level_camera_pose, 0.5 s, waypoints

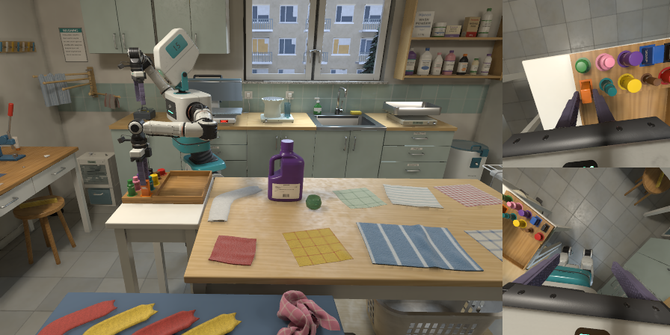R -641 295 1791, 0 100 0, -49 0 87, 128. L -492 580 1289, 0 100 0, 2 0 100, 33. Base. Camera 681, 0 37 93, 100 0 0
R340574698500600500451500587128 L377645572500600500502500600033 B500500500

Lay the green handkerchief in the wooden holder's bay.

L375624574500600500500500600038
